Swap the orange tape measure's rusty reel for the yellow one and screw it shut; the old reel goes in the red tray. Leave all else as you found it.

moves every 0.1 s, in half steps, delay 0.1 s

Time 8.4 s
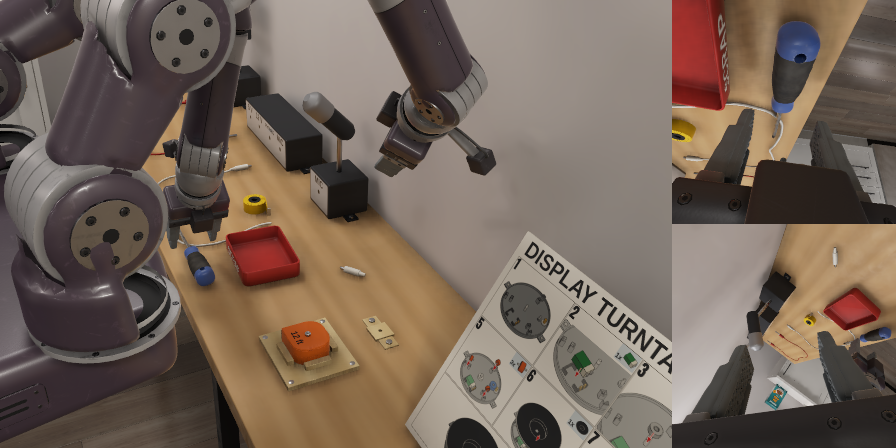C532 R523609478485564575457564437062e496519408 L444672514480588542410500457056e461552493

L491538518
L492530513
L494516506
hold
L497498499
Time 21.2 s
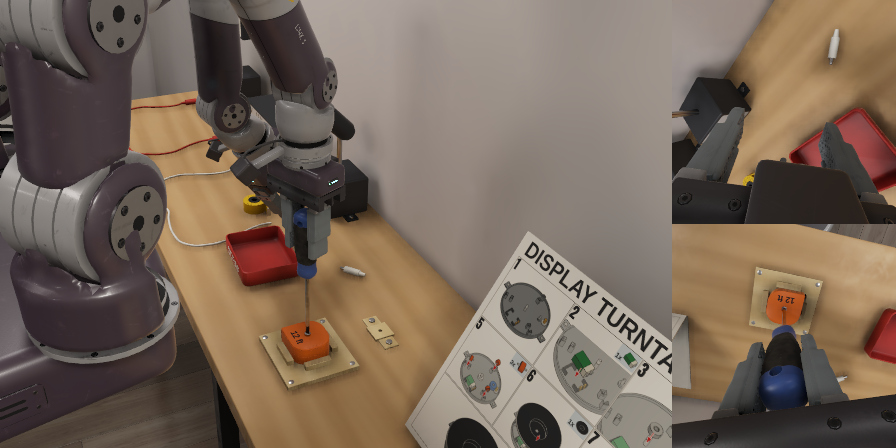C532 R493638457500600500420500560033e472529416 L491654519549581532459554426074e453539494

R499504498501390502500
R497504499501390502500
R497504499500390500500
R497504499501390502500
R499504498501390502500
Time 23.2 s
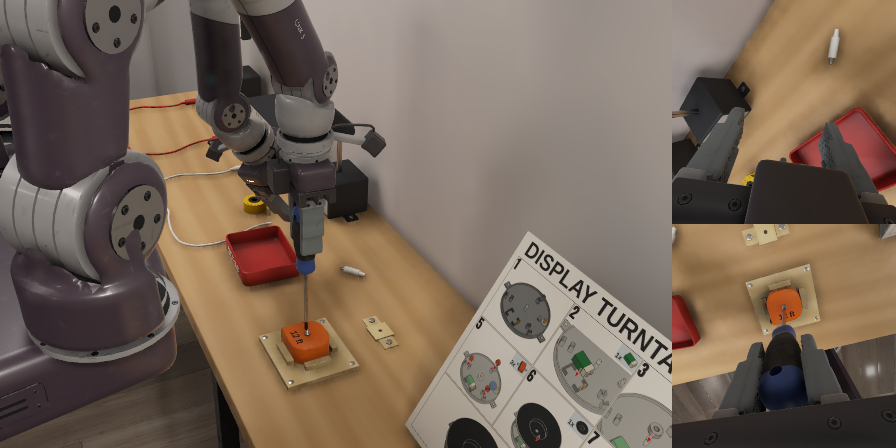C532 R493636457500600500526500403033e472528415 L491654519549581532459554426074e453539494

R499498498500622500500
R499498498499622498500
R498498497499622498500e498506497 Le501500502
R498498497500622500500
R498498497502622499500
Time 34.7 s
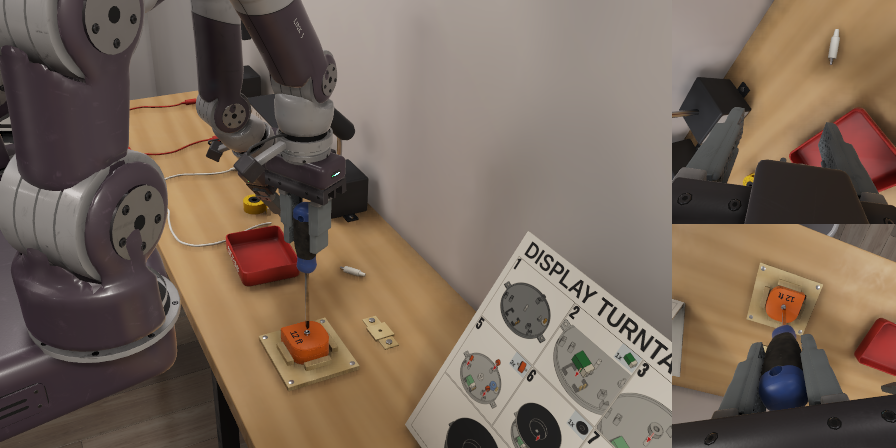C532 R493636457500600500426500567033e472528415 L491654519549581532459554426074e454539495

R499498498502622499500
R499498498502622499500
R499498498500622500500
R497498499500618500500
R497500499502600499500e498506497 Le502500499
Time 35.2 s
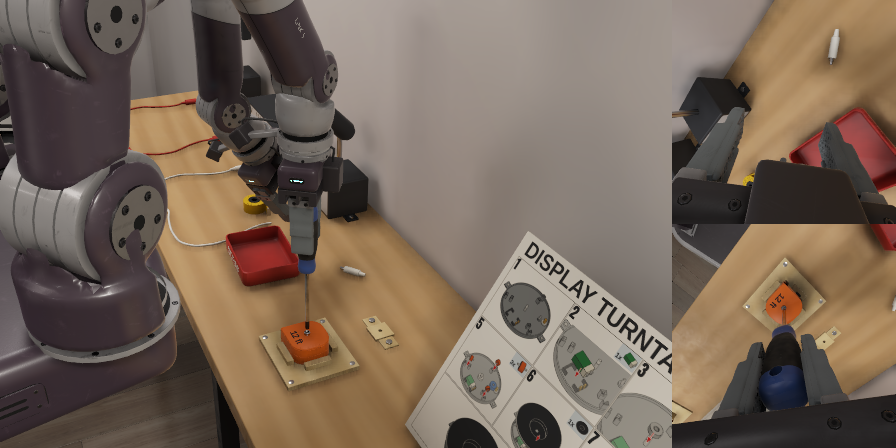C532 R493635457500600500527500596033e472527415 L491654519549581532459554426074e454539495

R499502498502578499500
R498508497500544500500
R498512497
R499510498500502500500
hold
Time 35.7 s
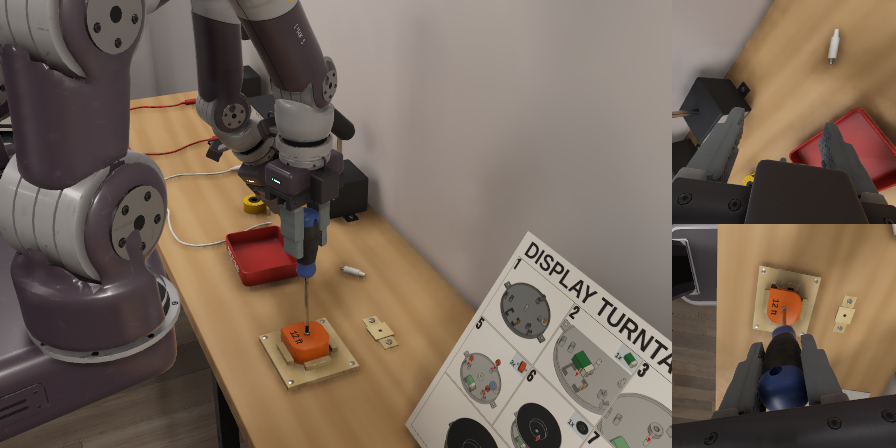C532 R493637457500600500568500573033e472529415 L491654519549581532459554426074e454539495

hold
R499504498500452500500
R499504498500402500500
R498504497500382500500
R498504497501380502500
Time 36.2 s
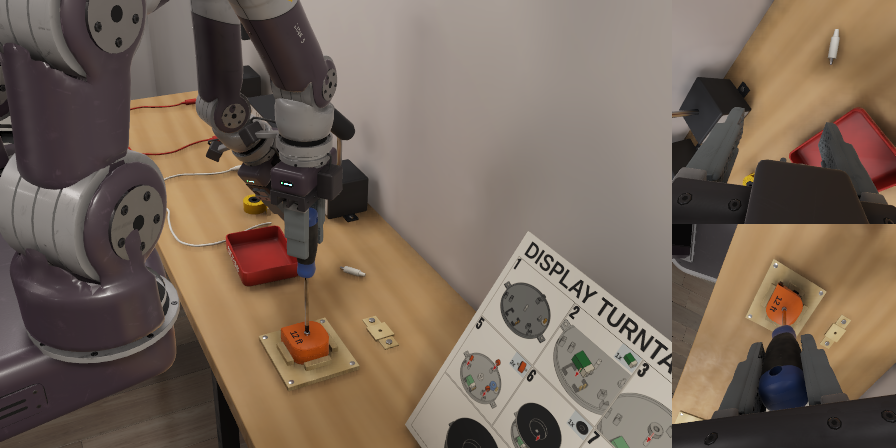C532 R493637457500600500531500595033e472529416 L491654519549581532459554426074e454539495

R501504497501380502500
R501504497501378502500
R499504498502380499500
R499504498502380499500
R500504500500378500500e499508498 Le500498500
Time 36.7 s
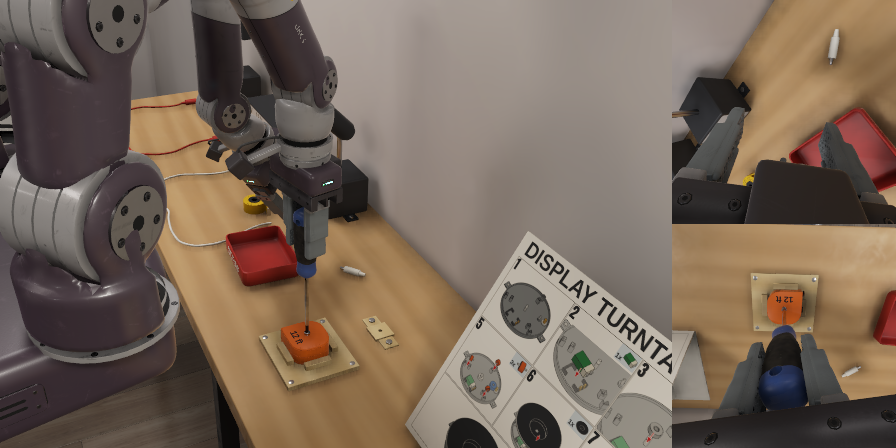C532 R493637457500600500430500572033e472528416 L491654519549581532459554426074e454539495

R500504500501380502500
R500504500503380501500
R499504498503378501500
R498504501503378501500
R498504501501380502500
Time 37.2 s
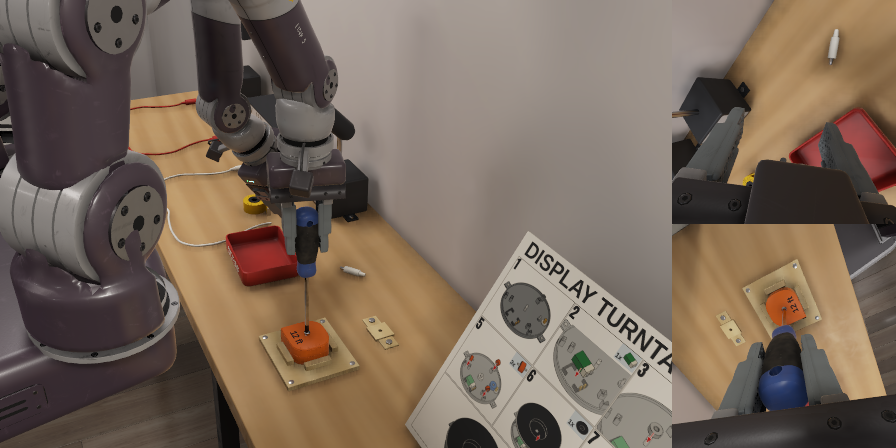C532 R493637457500600500404500471033e472529416 L491654519549581532459554426074e454539495

R498504501501380502500
R497504499503378501500
R497504499503378501500
R497504499501380502500
R497504499501380502500e501508497 Le500498500
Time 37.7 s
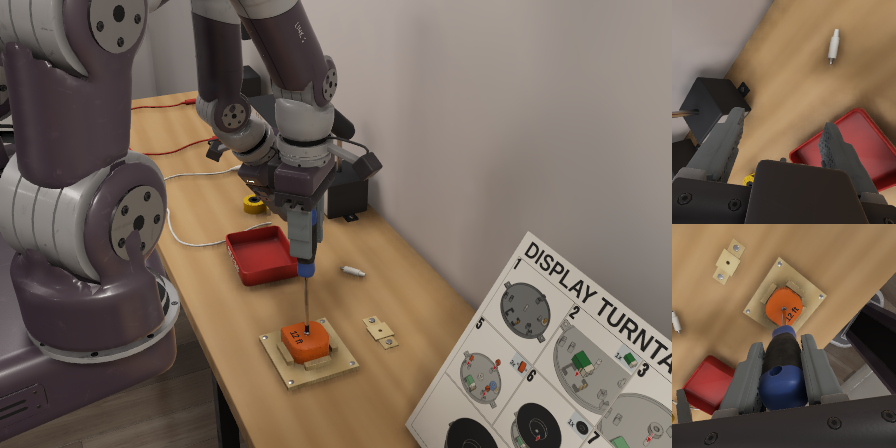C532 R493637457500600499481499402033e472528416 L491654519549581532459554426074e454539495

R497504499501378502500
R496504498501378502500
R496502498501388502500
R499494498501434502500
R499486498501490502500
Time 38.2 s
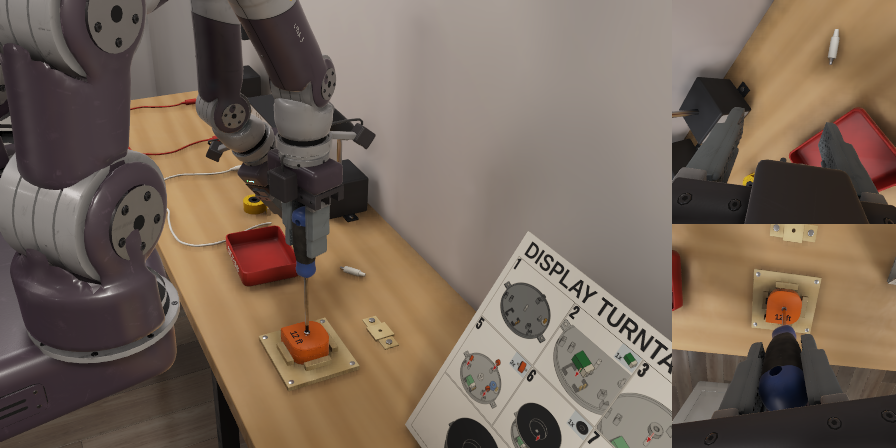C532 R493637457501600500573499432033e472529416 L491654519549581532459554426074e454539495

R499486498501550502500
R498492497500596500500
R498498497499618498500
R499500498499620498500
R499498498502622499500
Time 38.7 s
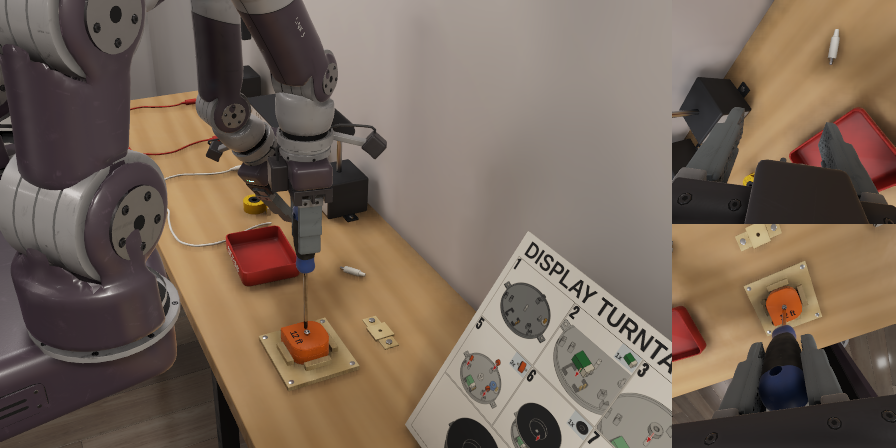C532 R493635457500600500515500401033e472527415 L491654519549581532459554426074e454538495

R499498498502622499500
R499498498500622500500
R498498497500620500500e499506498 Le500498500
R498498497499622498500
R499498498499622498500
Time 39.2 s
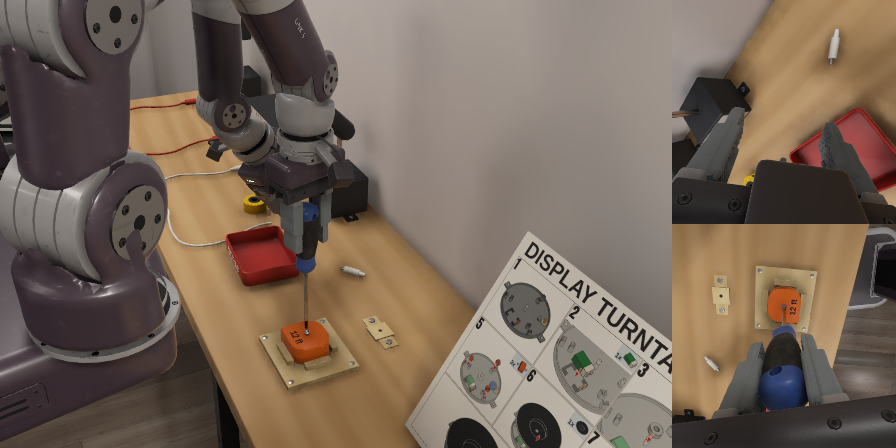C532 R493635457500600500418500443033e472528415 L491654520549581532459554426074e454538495

R499498498502620499500
R499498498502622499500
R498498497500622500500
R498498497500622500500
R499498498502622499500
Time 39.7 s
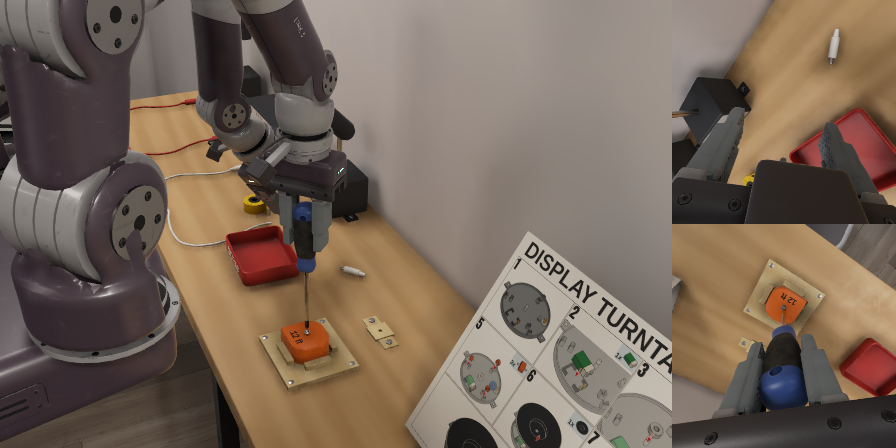C532 R493635457500600500413500548033e472527415 L491654519549581532459554426074e454539495

R499498498502622499500
R499498498502622499500
R499498498500622500500
R497498499500622500500e499506498 Le502500499
R497498499502618499500
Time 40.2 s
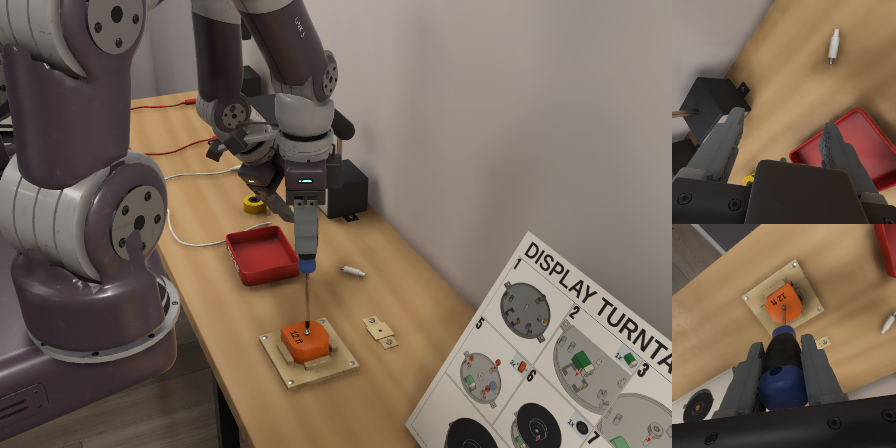C532 R493635457500600500506500600033e472527415 L491654519549581532459554426074e454539495

R499500498502600499500
R498502497500578500500
R499508498500544500500
R499512498
R499510498500502500500
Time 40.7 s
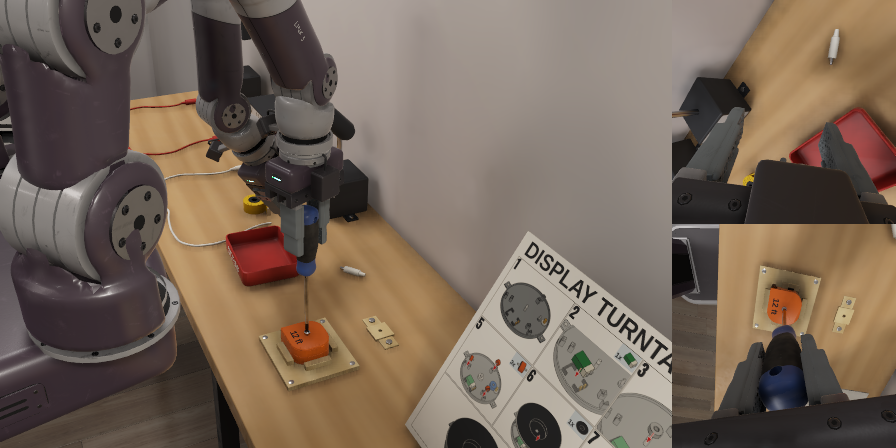C532 R493637457500600500568500573033e472528415 L491654519549581532459554426074e454539495

hold
hold
R498504497
R498504497502492499500
R498504497500452500500
R499504498500408500500
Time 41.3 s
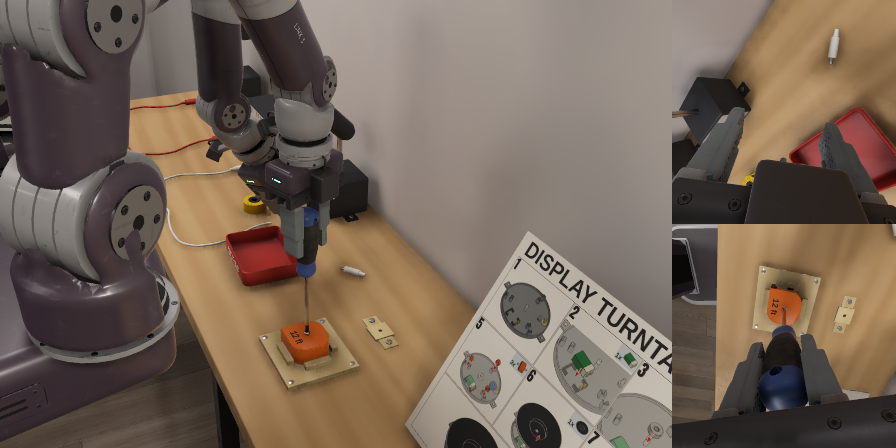C532 R493637457500600500567500574033e472529416 L491654519549581532459554426074e454539495

R499504498500384500500
R499504498500380500500
R501504497501380502500
R501504497501380502500
R499504498502378499500e499506498
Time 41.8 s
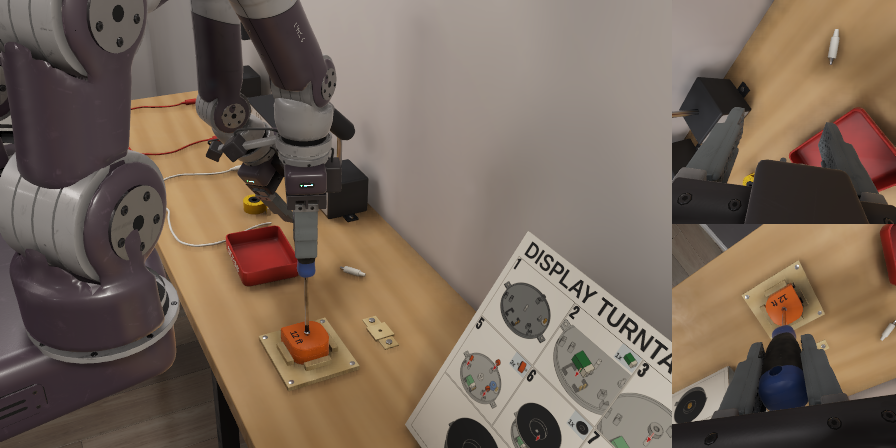C532 R493637457500600500478500597033e472528416 L491654519549581532459554426074e454539495

R499504498502378499500
R500504500501378502500
R500504500501380502500
R500504500503380501500
R497504499503380501500
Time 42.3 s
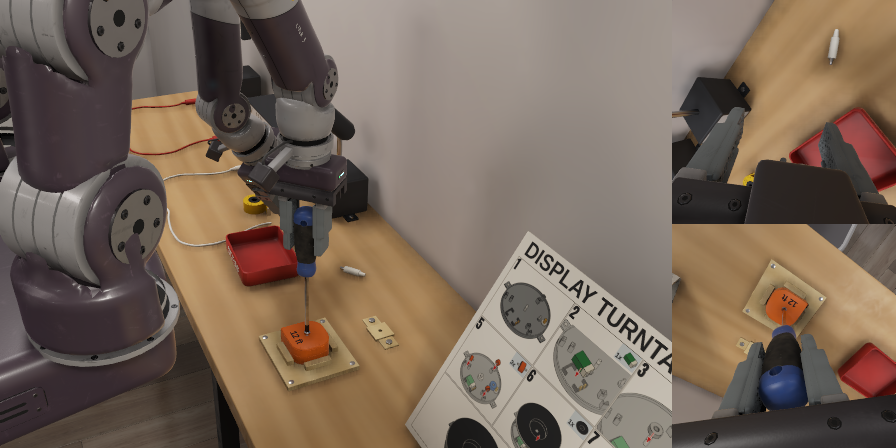C532 R493637457500600499403500525033e472529416 L491654519549581532459554426074e453539494

R497504499503380501500
R498504501503378501500e498508497 Le501500502
R498504501501378502500
R498504501501378502500
R497504499501380502500
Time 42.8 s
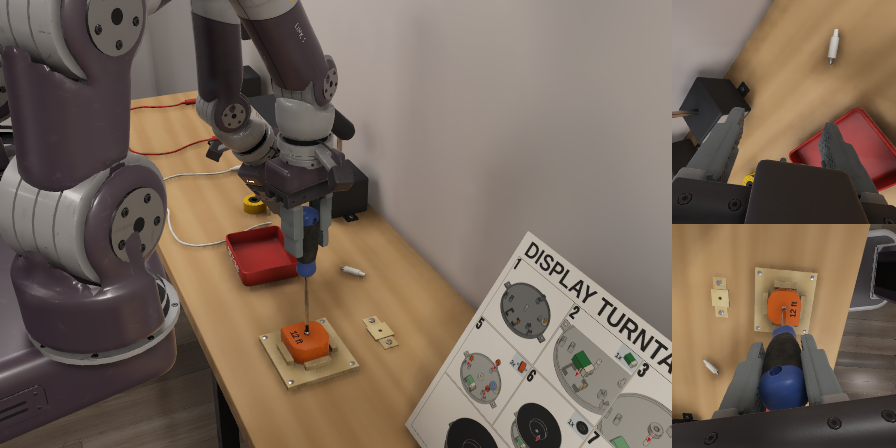C532 R493637457500600499433499426033e472529416 L491654519548581532459554426074e454539495

R497504499501380502500
R497504499501378502500
R496504498502378503500
R496504498502378503500
R496502498501388502500
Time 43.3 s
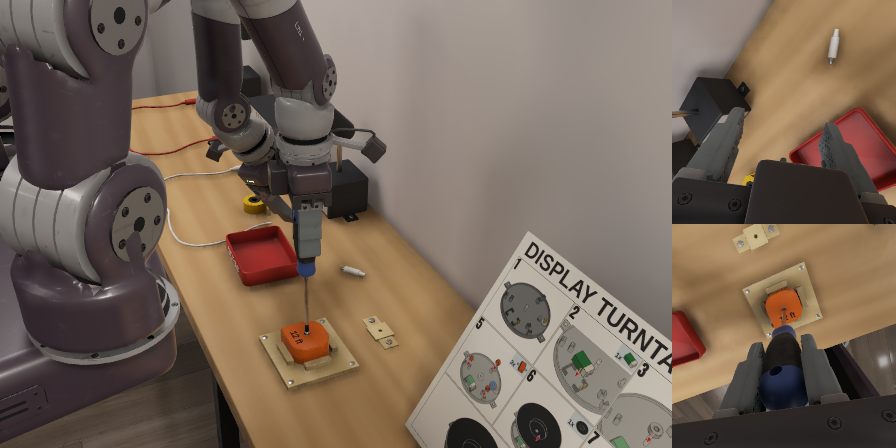C532 R493637457501600499534499406033e472529416 L491654519549581532459554426074e454539495

R497494499501434502500
R497486499501490502500
R499486498501548502500
R498494497500588500500e498502494 Le501500502
R498498497500608500500
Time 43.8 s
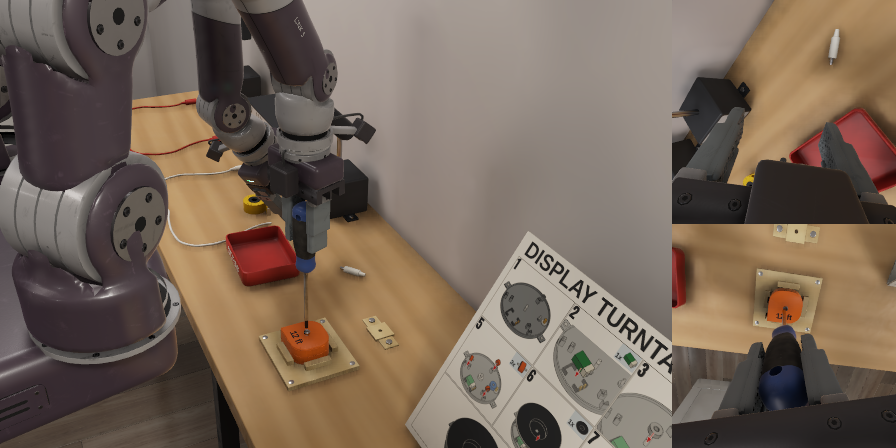C532 R493635458500600500565500424033e472527415 L491654520548581532459554426074e454539495

R499498498502612499500
R501498497501614497500
R501498497499612498500
R499498498500612500500
R499498498500612500500
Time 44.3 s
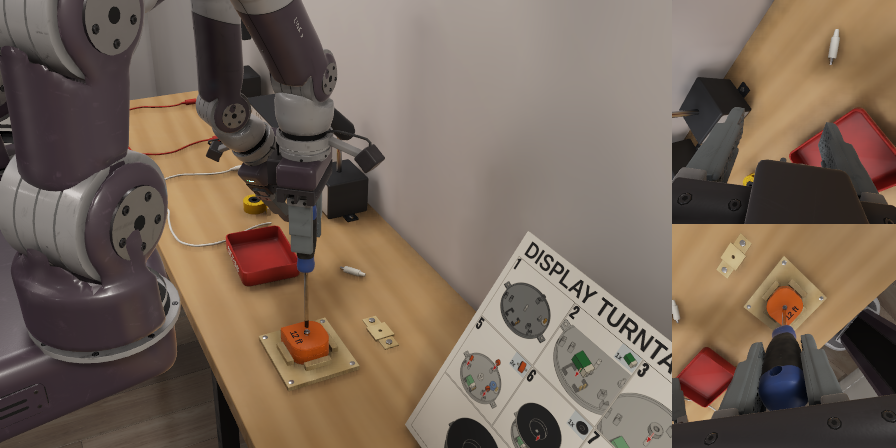C532 R493635457500600500469500405033e472528415 L491654519549581532459554426074e454539495

R498498497500612500500
R498498497500612500500
R499498498502612499500
R499498498502614499500
R498498497500614500500
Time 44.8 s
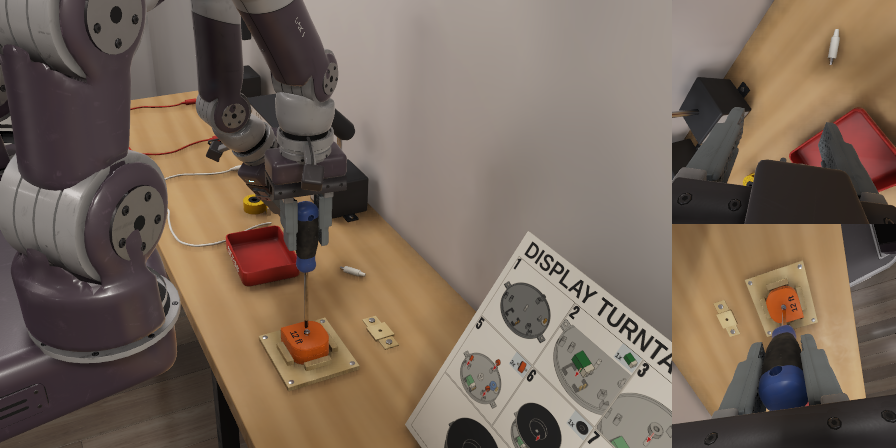C532 R493635457500600500403500477033e472527415 L491654519549581532459554426074e454539495

R498498497500610500500e499506498 Le502500499
R499500498500596500500
R497502499500576500500
R498508497500542500500
R499512498502516499500
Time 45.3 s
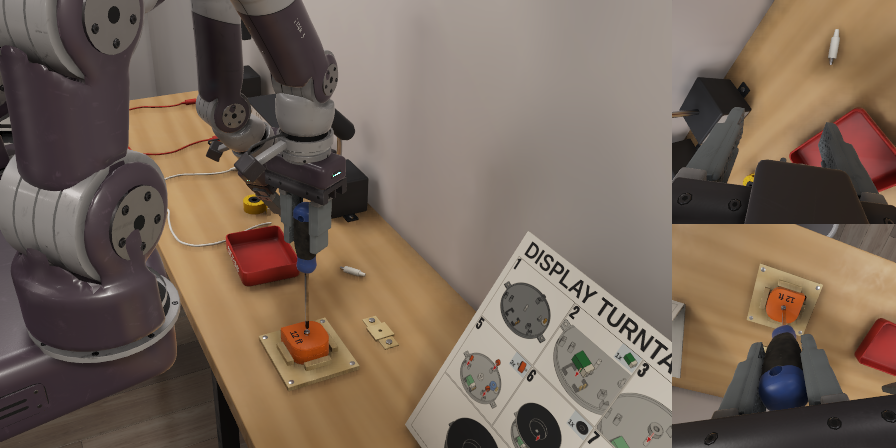C532 R493636457500600500422500563033e472528415 L491654519549581532459554426074e454538495

R499510498
hold
hold
hold
R499504498501454502500
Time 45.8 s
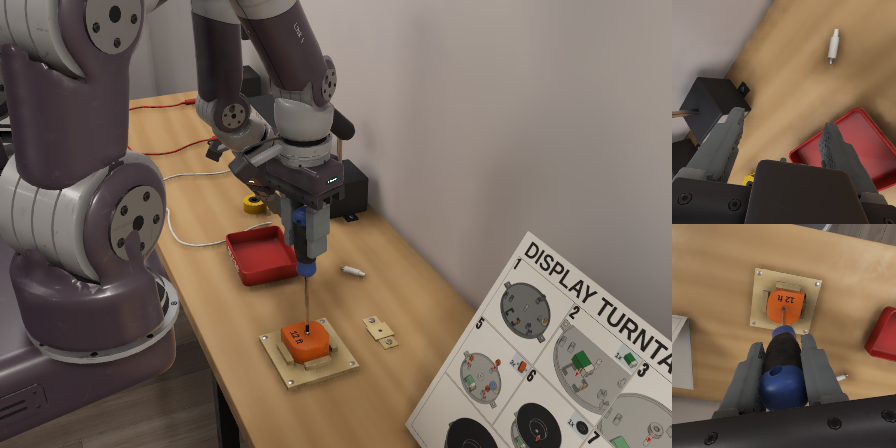C532 R493637457500600500427500569033e472529415 L491654519549581532459554426074e454539495

R499504498501410502500
R499504498501390502500
R499504498500390500500
R497504499501388502500
R497504499501388502500
